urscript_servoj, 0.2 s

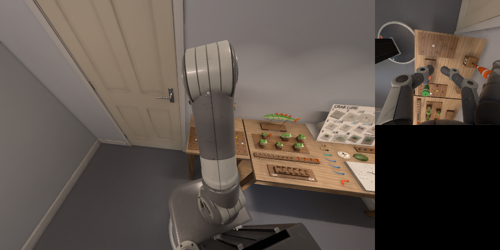R joints -15 22 -37 112 4 60 -30, 532 -130 248, 2 4 -100, 94 -34 1, 15, tips 0 -20 176, 30 125 157, 0 18 178, -30 125 157. Torso joints 827. Camera 14 134 871, 61 -18 -77, -29 -96 0
servoj([-0.2542, 0.3867, -0.6470, 1.9475, 0.0649, 1.0552, -0.5163])
rq_move(231)
set_thumb([0.000, -0.020, 0.176])
set_index([0.030, 0.125, 0.157])
set_middle([0.000, 0.018, 0.178])
set_ring([-0.030, 0.125, 0.157])
set_torso([0.827])

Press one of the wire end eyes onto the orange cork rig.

servoj([-0.2273, 0.3894, -0.6052, 1.9481, 0.0521, 1.0324, -0.6432])
set_thumb([0.000, -0.020, 0.175])
set_index([0.030, 0.125, 0.156])
set_ring([-0.030, 0.124, 0.157])
